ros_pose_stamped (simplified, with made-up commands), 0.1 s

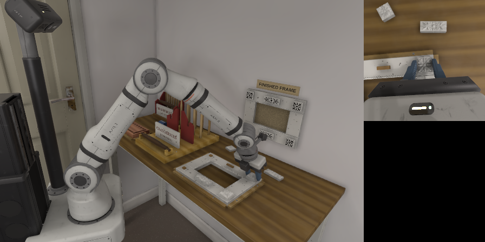R 683 -69 35, 40 19 -90, 42 -91 0, 39. Base. Camera 184 -736 564, 26 89 -36, 96 -28 2
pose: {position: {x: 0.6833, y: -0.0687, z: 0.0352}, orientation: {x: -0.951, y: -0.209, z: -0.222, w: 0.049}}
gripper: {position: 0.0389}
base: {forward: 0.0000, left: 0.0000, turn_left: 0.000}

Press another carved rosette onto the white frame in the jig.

pose: {position: {x: 0.6824, y: -0.0693, z: 0.0366}, orientation: {x: -0.953, y: -0.208, z: -0.217, w: 0.047}}
gripper: {position: 0.0000}
base: {forward: 0.0001, left: 0.0000, turn_left: 0.000}
